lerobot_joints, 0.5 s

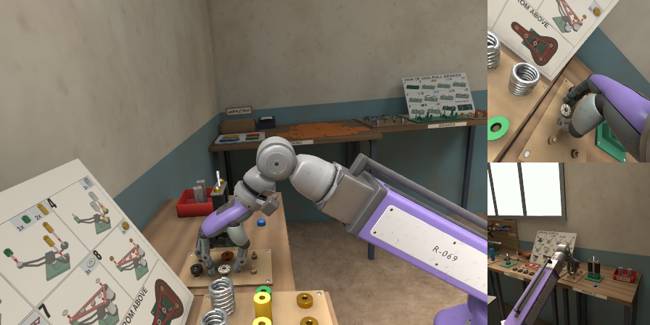R joints 18 123 41 0 -86 -1, 580 -150 843, 0 0 -100, 96 -29 0, 31, tips 15 24 122, 24 71 123, 6 71 123, -9 31 79, -18 32 70. Torso joints 263. Base. Camera 632 365 1181, -20 -94 -26, -97 23 -9
{"j1.pos": 17.6, "j2.pos": 122.6, "j3.pos": 40.8, "j4.pos": 0.5, "j5.pos": -85.6, "j6.pos": -0.6, "grip.pos": 33, "thumb_x.pos": 14.9, "thumb_y.pos": 24.5, "thumb_z.pos": 121.9, "index_x.pos": 23.6, "index_y.pos": 70.5, "index_z.pos": 123.2, "middle_x.pos": 6.1, "middle_y.pos": 70.7, "middle_z.pos": 123.0, "ring_x.pos": -8.8, "ring_y.pos": 31.1, "ring_z.pos": 78.6, "little_x.pos": -18.1, "little_y.pos": 32.2, "little_z.pos": 70.1, "t1.pos": 263.2, "forward.pos": 0.0, "left.pos": 0.0, "turn_left.pos": 0.0}

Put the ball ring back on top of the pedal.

{"j1.pos": 17.6, "j2.pos": 122.5, "j3.pos": 40.6, "j4.pos": 0.5, "j5.pos": -85.6, "j6.pos": -0.6, "grip.pos": 16, "thumb_x.pos": 15.0, "thumb_y.pos": 30.0, "thumb_z.pos": 121.9, "index_x.pos": 23.7, "index_y.pos": 60.5, "index_z.pos": 122.6, "middle_x.pos": 6.1, "middle_y.pos": 60.9, "middle_z.pos": 123.0, "ring_x.pos": -8.9, "ring_y.pos": 31.3, "ring_z.pos": 77.7, "little_x.pos": -17.4, "little_y.pos": 32.8, "little_z.pos": 71.0, "t1.pos": 263.2, "forward.pos": 0.0, "left.pos": 0.1, "turn_left.pos": 0.0}
